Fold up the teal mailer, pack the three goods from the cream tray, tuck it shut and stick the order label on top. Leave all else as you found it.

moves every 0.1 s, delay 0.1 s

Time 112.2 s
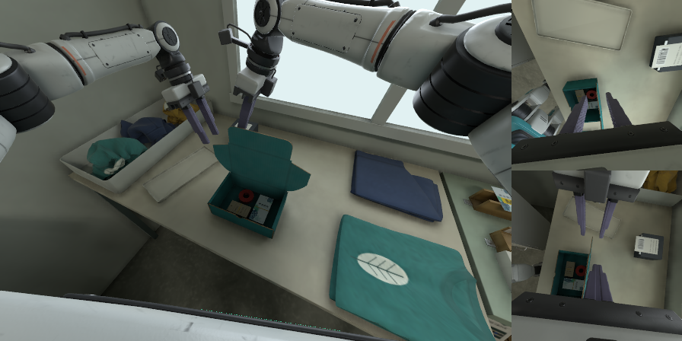C549 R488575361472595511540501592000e555516294 L462589365527595484540504592045e413525307 E507549

L499501500501500500500
hold
hold
hold
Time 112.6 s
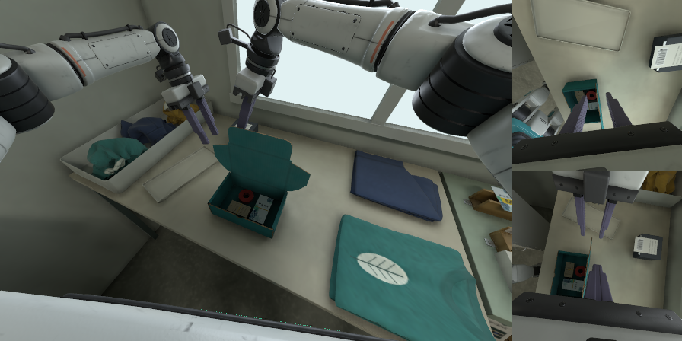C549 R488575361471595512540500592000e554516294 L462589366527595485540503592045e413525307 E507549

L504512498
L508523496
L508525496
L506520497e501505502
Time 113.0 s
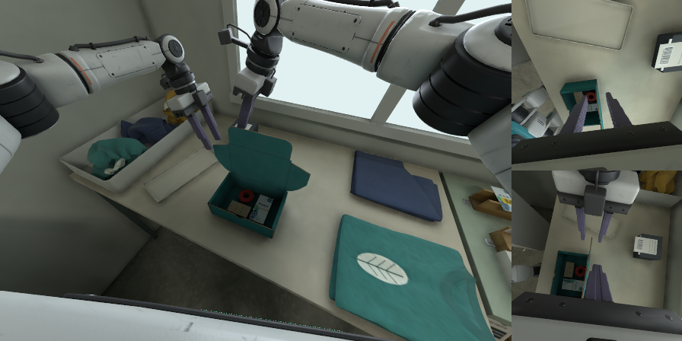C549 R488575361471595512540500592000e554516295 L464595364527595485540503592045e412527307 E507549

L503511499
L501504499
hold
L500500500500500500460
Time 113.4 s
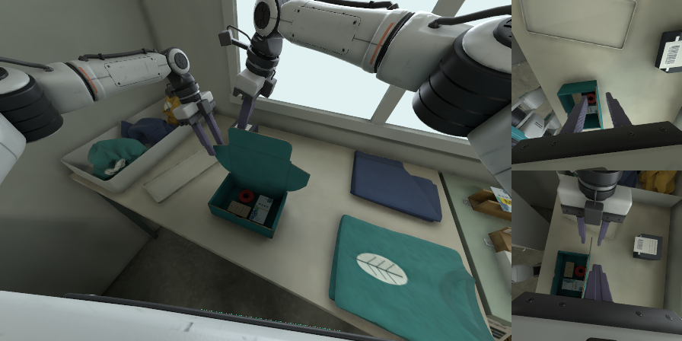C549 R488576361471595512540500592000e554517295 L465600364527595485540503592045e412529308 E507549

L500499500500500500460
L500499500500500500460
L500500500500500500461
hold
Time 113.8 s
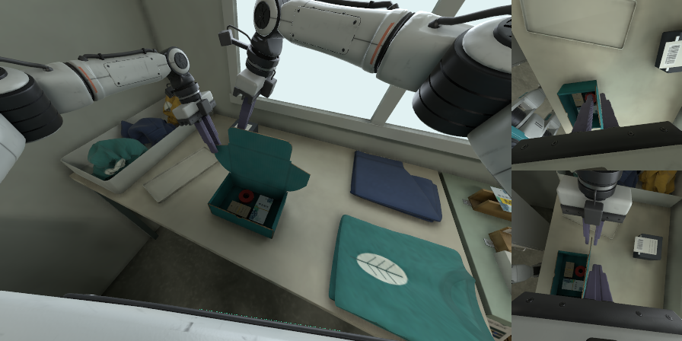C549 R488575361471595512540500592000e554517295 L465600364527595485540503592007e412529307 E507549

hold
hold
hold
R499501498
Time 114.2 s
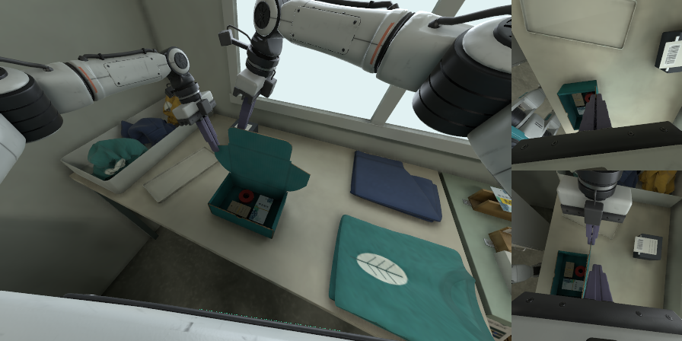C549 R488575361471595512540500592000e554517295 L465600364527595485540503592002e412529307 E507549

R494503486
R489505473
R488510470
R488519472
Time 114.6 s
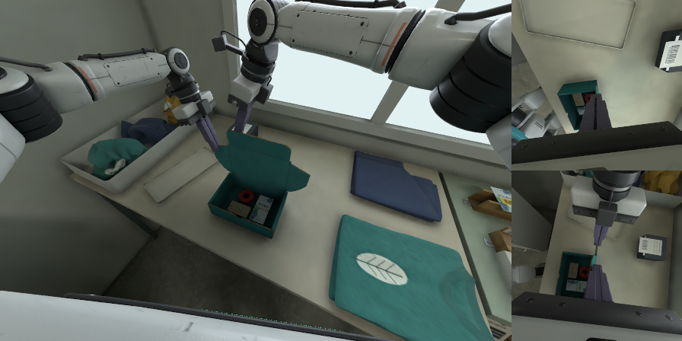C549 R485577354471595513540499591000e558515294 L465600364527595485541503591002e412529308 E507549

R489529474 L500500502499499501500
R491536477e504506501
R493537483
R496532489
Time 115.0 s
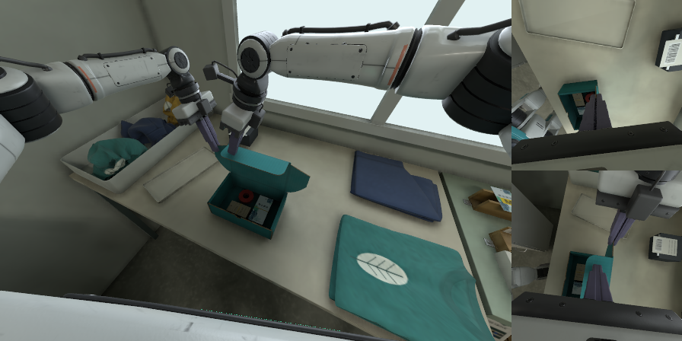C549 R481588345471595514541499591000e562516294 L465600364527595485541503591002e412529307 E507549

R498523494
R499510496
R498488490
R499469483
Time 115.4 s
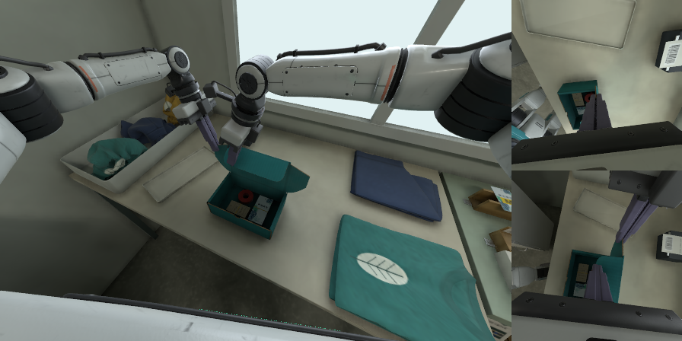C549 R480593342471595513540500592000e563519295 L465600364527595485540503591002e413529308 E507549

R507461482e512474492
R517463484499500500540
R529471488499500500540
R538482490499500500540
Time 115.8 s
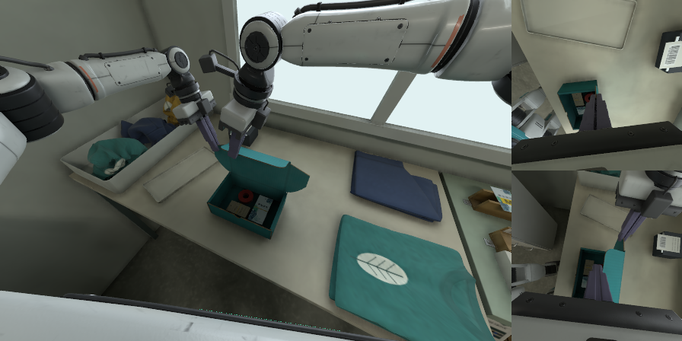C549 R484578335471595513540500592000e569509292 L465600364527595485540503592002e413529308 E507549

R545492490499500500537e541495486
R548498490e543498484
R550500491499500500500e543502482
R551501491498501500500e542505480
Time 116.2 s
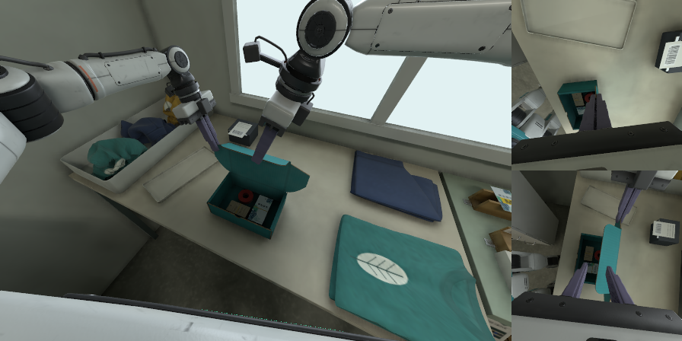C549 R504574330471595512540501591045e586507285 L465600364527595485540503592002e413529308 E507549

R550503491e539506478
R548504493
R544511498
R539520504499500500500
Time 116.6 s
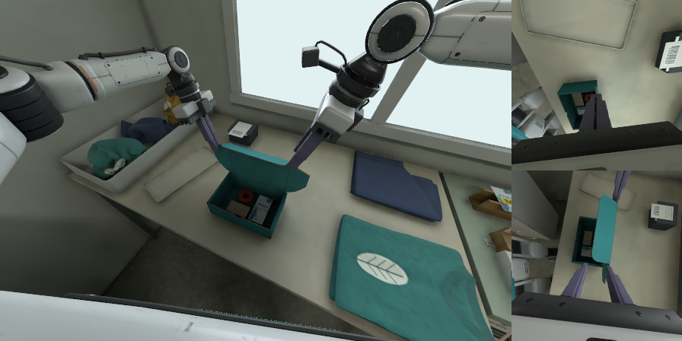C549 R526575327471595511541502591045e604509276 L465600364527595485540503592002e413529308 E507549

R534528511
R528531515e509516497
R517521511499501499500e503508500
R505507504e499500501
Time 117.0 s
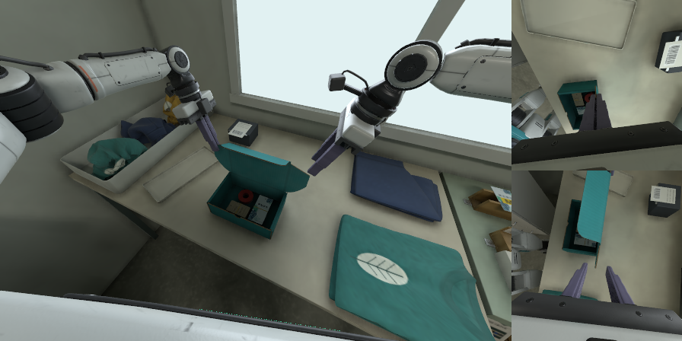C549 R539587331470595510541503591045e612517271 L465600364527595485540503592002e413529307 E507549

Re499500501
hold
hold
R494514499501500500500
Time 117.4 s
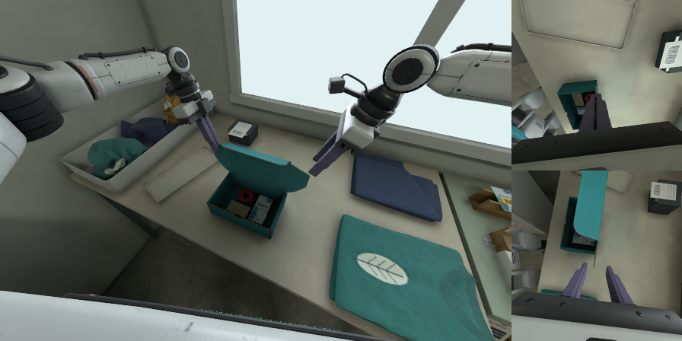C549 R540588332471595510542503591045e612518272 L465600364527595485540503592002e413529308 E507549

R489527498502501500500
R489529499
R492522501e495505506
R496513501
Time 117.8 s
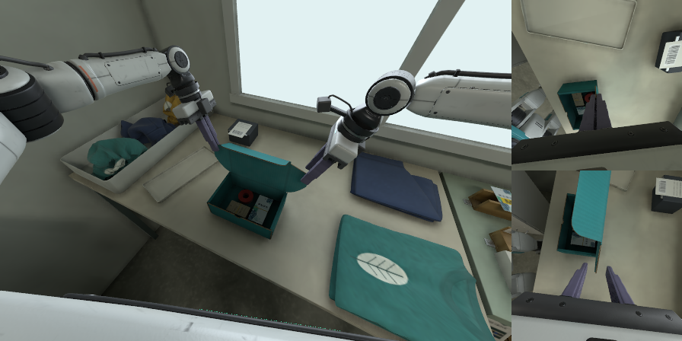C549 R536598331471595512543502590045e611521274 L465600364527595485540503592002e413529308 E507549

hold
hold
R500500499500500500460
R500500500500500500460
R500500500500500500460
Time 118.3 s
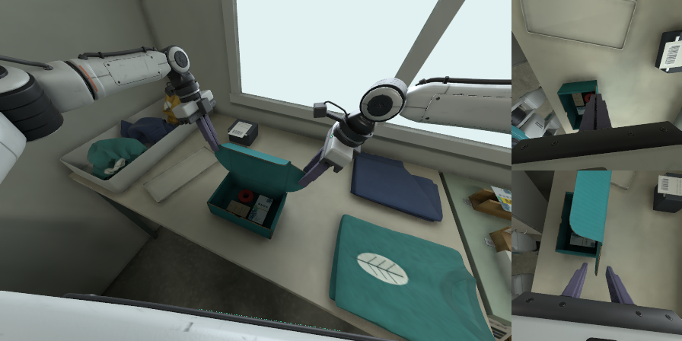C549 R535600331471595512543502590045e610521275 L465599364527595485540503592002e413529308 E507549

hold
R500500500500500500472
hold
hold
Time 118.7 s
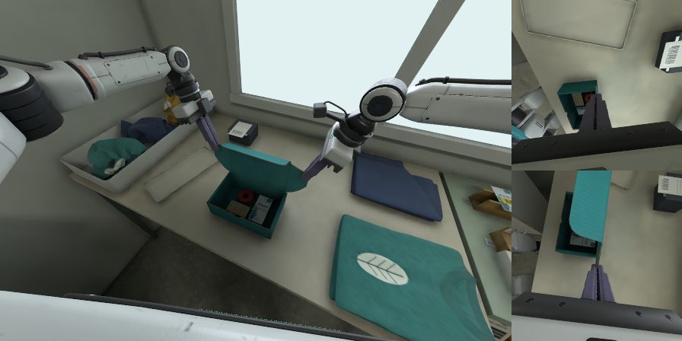C549 R535600331471595512543502590002e610521275 L465599364527595485540503592002e413529308 E507549

hold
hold
hold
R505499503501499500500 L503499501500500500500
R510498507500498500500 L507498503501500500500
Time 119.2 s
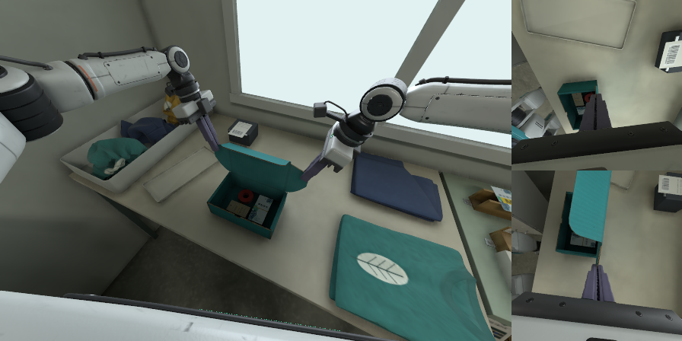C549 R535600331471595511543502590002e610522275 L465599364527595485540503592002e413529308 E507549

R516498513500497500500 L512498505501498500500
R521499518500496500500 L515499506500496500500
R527499524500494500500 L520500508500494500500
R533499529501492499500 L525500510500493500500
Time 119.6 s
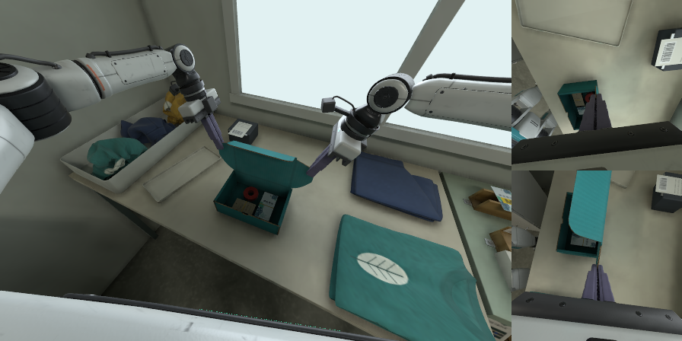C549 R541599336470595510538502592002e611523274 L470599366528595487537502593002e416529309 E507549

R537500533501492499500e493506508 L530500511500491500500
R539500535501491500500e489506511 L532500511500491500500
R538500535501491500500 L531500511500491500500
R534500532501493499500 L528501509500491500500
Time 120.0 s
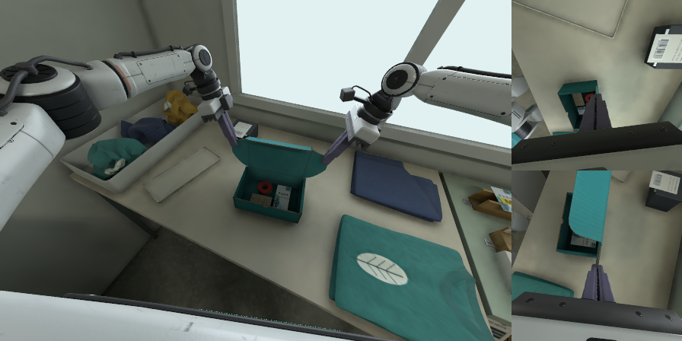C549 R555599348469595506528503596002e608527278 L481599370529595489527502596002e427530311 E507549

R528499525 L523500506501489500500
R522499517502503499500 L518500501502487500500e499492500
R514499507503513499500 L513499495502480500500
R507499498503523499500e523491483 L510500490502473500500
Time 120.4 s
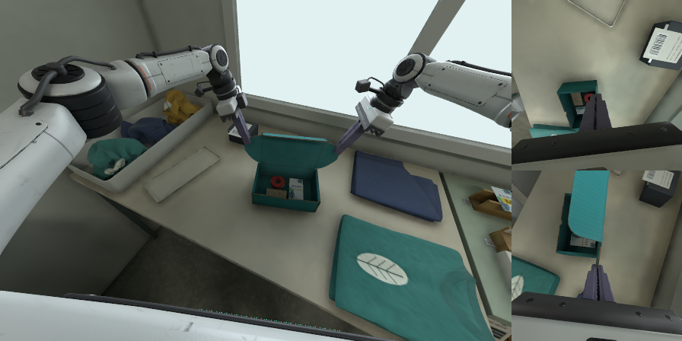C549 R569599361469595505521502598002e601530283 L493599373531595496509501600002e433529311 E507549

R500499491503530499500e527485477 L507500486502468500500
R494501486502535500500 L505501483502464499500
R490502484502537500500 L506502481502463499500
R488503484503537501500 L508502481502463499500
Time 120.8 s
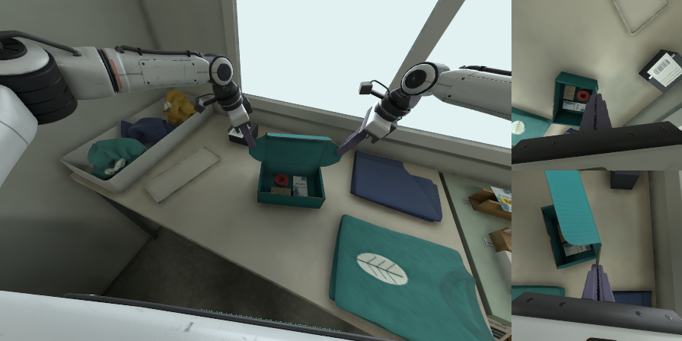C549 R570599359474595519554497584002e612526273 L496599369530595512470498595002e422521309 E507549

R486503486503536502500 L510503483503464498500
R485503487504535502500e499486497 L511504485503465497500e521473495
R484504489505535503500e496494502 L512504486504465496500e524483498
R483504491506535504500e494503508 L513504487505464495500e526494501
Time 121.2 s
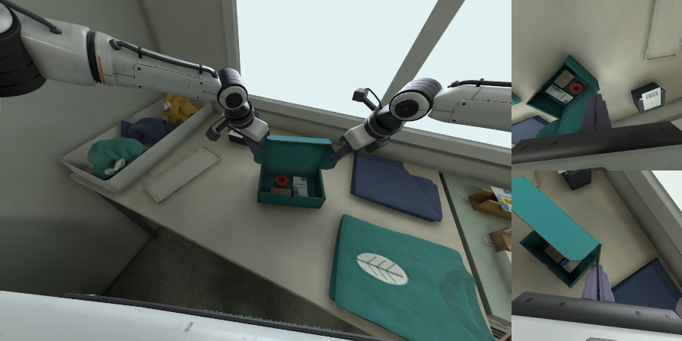C549 R564600352490592538593495537002e615520269 L500601360519592533421495560002e425509306 E507549

R484505493507533505500e490504512 L514505488506466493500
R486506494508529505500 L512506490507471493500
R490507492511520503500 L508508490510480494500
R495510490514509501500 L502511489514491496500
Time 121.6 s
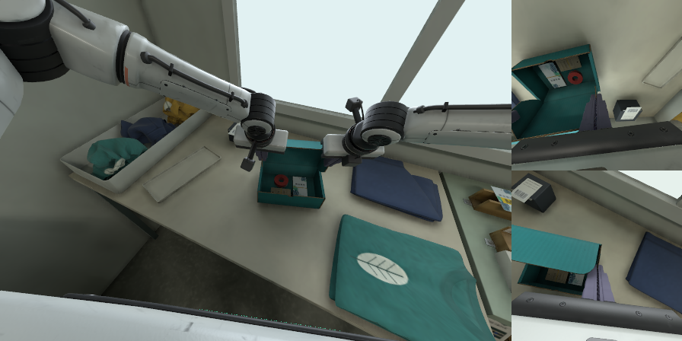C549 R558602349506587549599499489002e611521273 L505602355506587549401499515002e438507306 E507549

R498513488517502499500 L499514488517498497500e506516506
R499515488519500498500 L498515488519499497500
R499517490520500497500 L498517489521499497500e514534509
R500519490521500497500 L499519490522500497500e516548509
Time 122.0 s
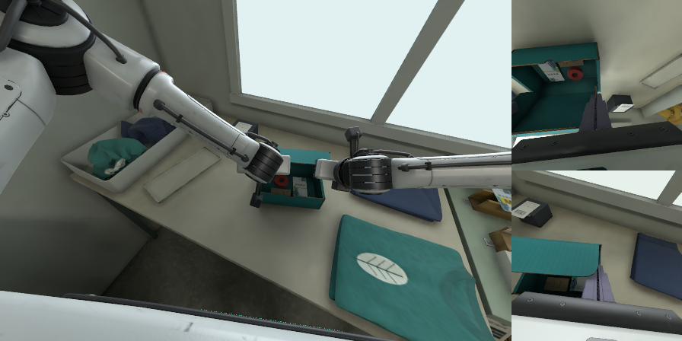C549 R556608344511571569598503481002e613529273 L506608350507572569400502507002e443512308 E507549

R499520491521500498500 L499520491522500497500e514559507
R498519493521500498500e494552497 L499519493521500497500e511563504
R498514496516500499520e497545493 L500514495516500498500e506550499
R499506498e499522494 L500506498e502524498
